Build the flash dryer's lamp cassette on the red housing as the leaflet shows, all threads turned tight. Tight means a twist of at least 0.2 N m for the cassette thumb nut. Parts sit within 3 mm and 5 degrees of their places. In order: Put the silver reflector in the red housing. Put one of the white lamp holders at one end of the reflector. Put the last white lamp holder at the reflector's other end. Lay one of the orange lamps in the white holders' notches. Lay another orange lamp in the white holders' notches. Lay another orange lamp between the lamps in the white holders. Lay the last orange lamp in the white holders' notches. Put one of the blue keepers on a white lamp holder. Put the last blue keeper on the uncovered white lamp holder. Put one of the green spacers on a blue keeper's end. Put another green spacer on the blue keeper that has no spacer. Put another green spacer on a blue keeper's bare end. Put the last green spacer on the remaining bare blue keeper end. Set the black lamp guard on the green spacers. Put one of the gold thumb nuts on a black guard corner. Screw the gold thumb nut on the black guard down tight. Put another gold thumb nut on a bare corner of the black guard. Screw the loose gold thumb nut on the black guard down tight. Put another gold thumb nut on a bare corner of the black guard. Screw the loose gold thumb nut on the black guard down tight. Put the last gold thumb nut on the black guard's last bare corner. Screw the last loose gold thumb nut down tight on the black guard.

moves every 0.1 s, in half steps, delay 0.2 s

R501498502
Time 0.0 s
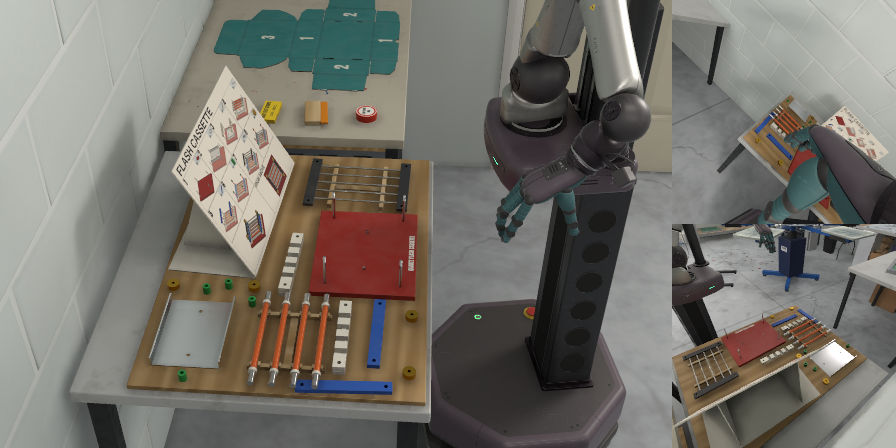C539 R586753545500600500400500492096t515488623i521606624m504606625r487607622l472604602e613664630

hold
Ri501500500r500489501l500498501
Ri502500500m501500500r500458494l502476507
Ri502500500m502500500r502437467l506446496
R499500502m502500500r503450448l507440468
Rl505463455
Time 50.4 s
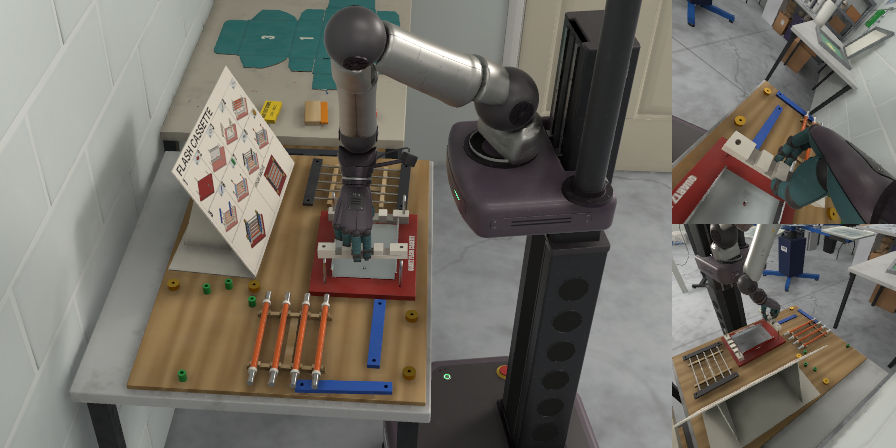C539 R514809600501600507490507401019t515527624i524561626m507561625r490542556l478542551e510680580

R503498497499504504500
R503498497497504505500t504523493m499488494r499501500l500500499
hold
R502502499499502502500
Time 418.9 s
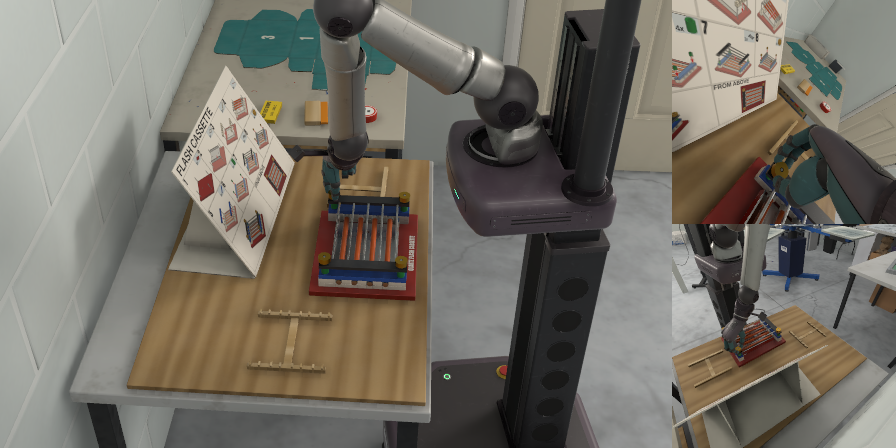C539 R500813655499600500488500599015t513531623i525560625m505562626r490543556l478542551e506678602

R504498501500516500500
R504498501500516500500t510528488i497485494m500482491
R504498501500516500500
R504500501500514500500
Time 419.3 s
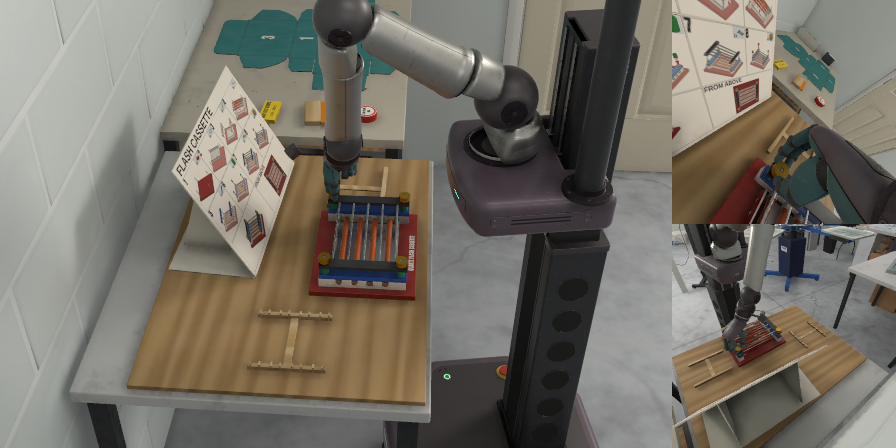C539 R500813655499600500497500600015t513531623i524560625m505562626r490543556l478542551e506680597

R504498501500516500500
R504498501499520498500t512528488
R504498501498530499500
R504498501498534499500
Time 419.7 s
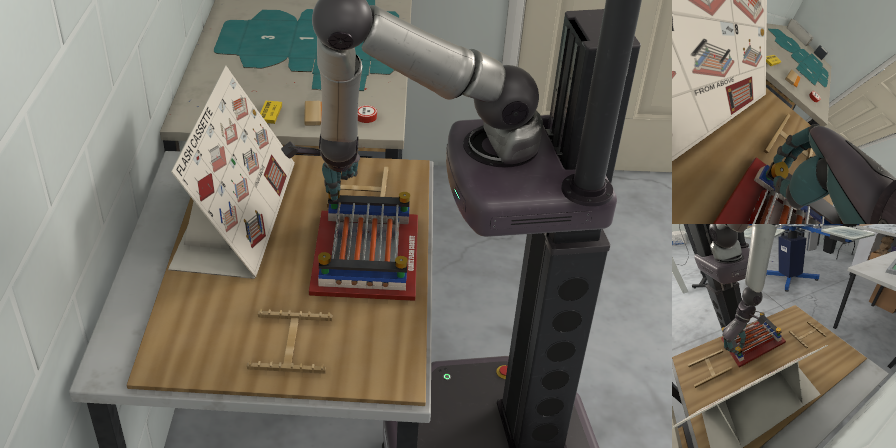C539 R500813655499600500505500600015t512532623i526559625m507563626r490543556l478542551e506680596

R502500501500494500500
Rt514528488m498481490
hold
hold
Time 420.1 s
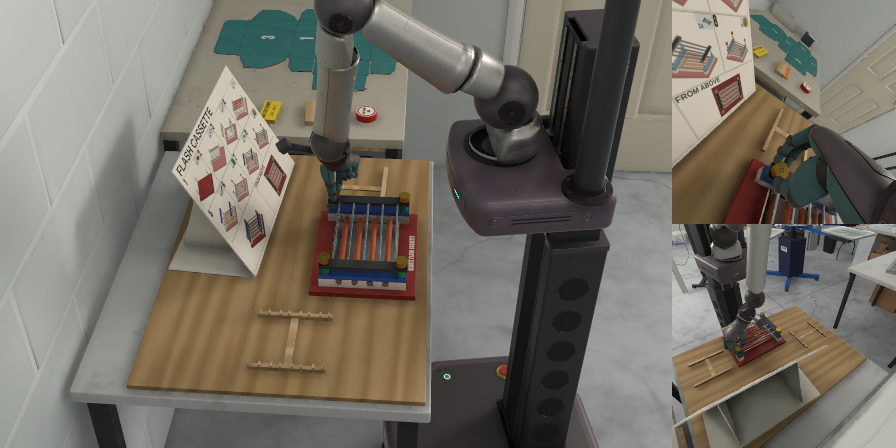C539 R500814655499600500517500599015t512531623i526559624m507562625r490543556l478542551e506678603

Ri495486494m502484492
Rt507518494i497491497m502490496
Rt501503499i500498499m500498499
Rt500498500i501501500m499501500
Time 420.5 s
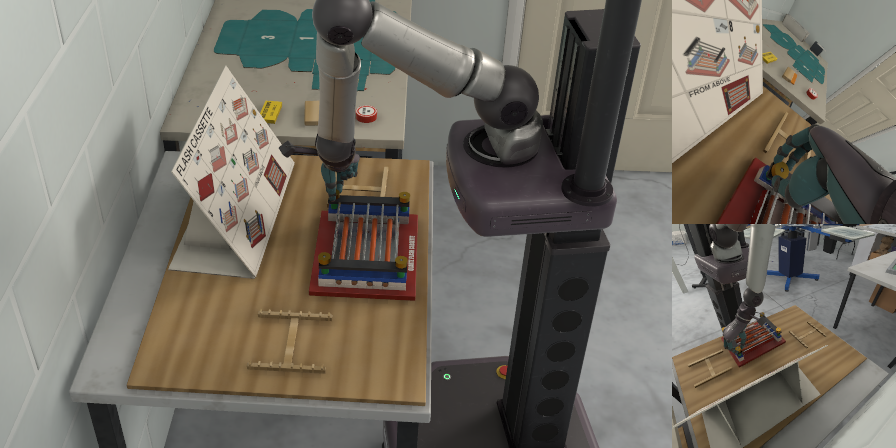C539 R500814655499600500508500600015t515531623i525559625m503561625r490543556l478542551e506679598

Rt500497500i500503500m499503500
Rt501493500i500509500m500508500r500499501l500499501
Rt501490500i499512500m501511500r500499502l500500503
R502498499t500493500i498511500m503508500r500498506l500499504
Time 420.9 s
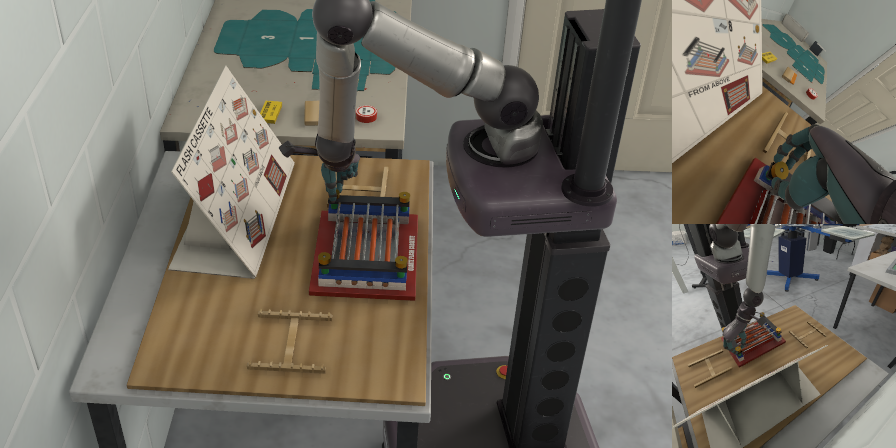C539 R500814655499600500509500600020t514528624i526562625m503563625r490543556l478542551e506679599

Rt500498500i498505500r500499504l501497504
Rt500500501i499500500r500497504l501498504
Rm501500500r500498503l501499503
Rr500499503
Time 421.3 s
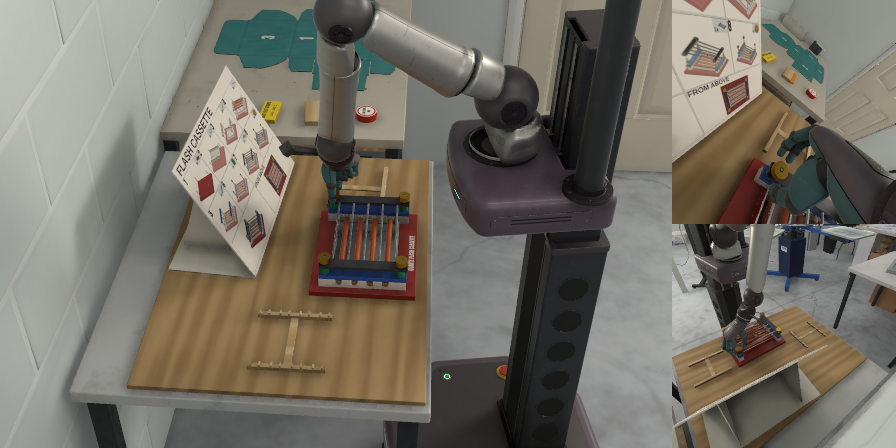C539 R500813655499600500509500600039t515520624i524574625m505573625r490541561l478540555e506679599

Rl500500502
hold
Rr500501501
Rr500501501
Rr500501501l501500500
R502500501
hold
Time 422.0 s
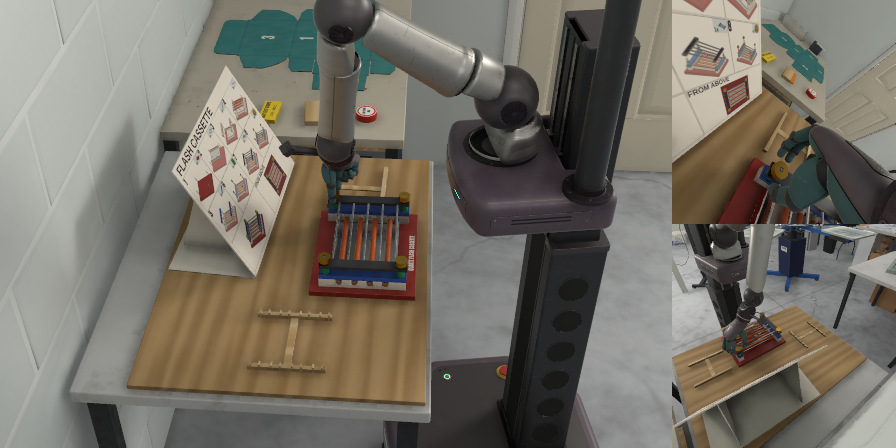C539 R500813655499600500509500600038t515520625i524573625m506573625r490540565l478539559e506679599

hold
R502486501t500496500i500504500m500504500
R502468501t500494500i500507500m500506500
R502446501
R502428501
R502408501
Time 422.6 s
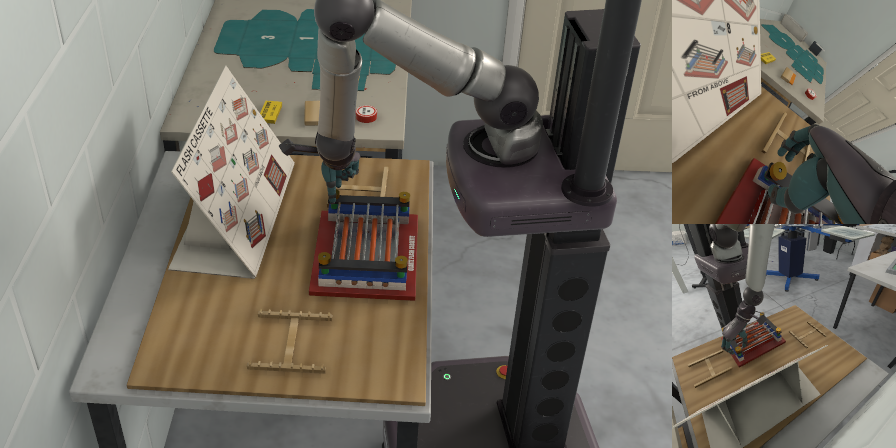C539 R500812655499600500509500600045t515517625i524576625m506577625r490540566l479539559e507677600

R502392501
R504390501
R504398501
R504420501
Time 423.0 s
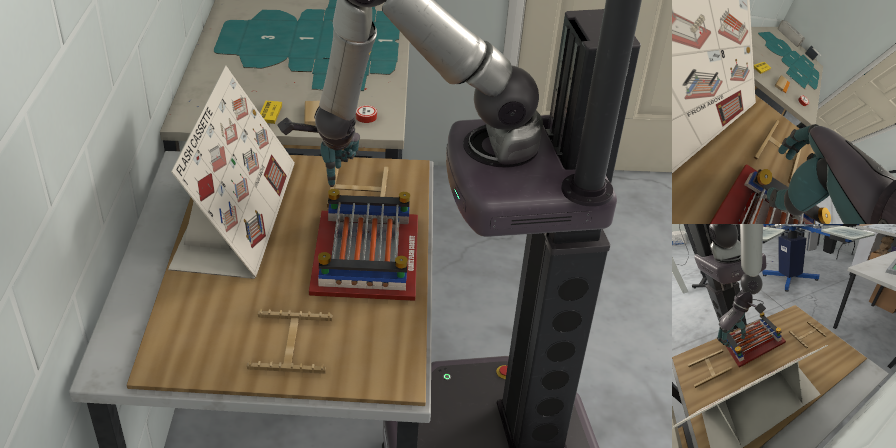C539 R500798655499600500509500600050t515515625i524580625m506579625r490540566l479539559e519663605

R502442499
R500468500
hold
R502494501
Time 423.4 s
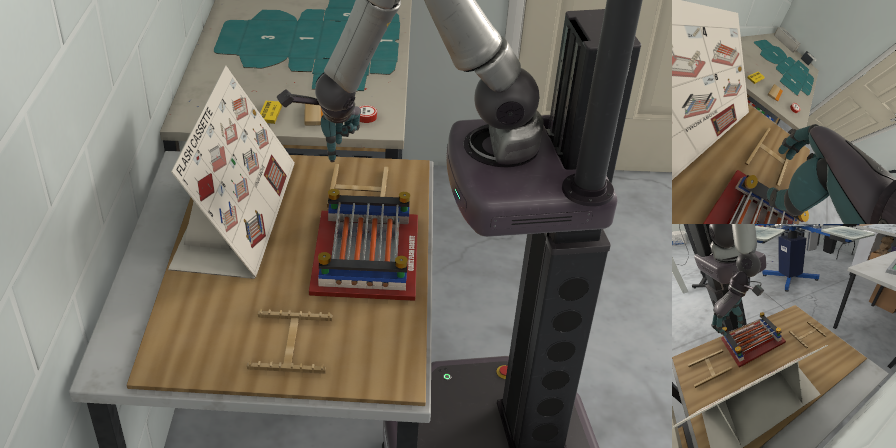C539 R500783655499600500509500600050t515515625i524580625m506579625r490540566l479539559e533651609

R502498501
hold
hold
hold
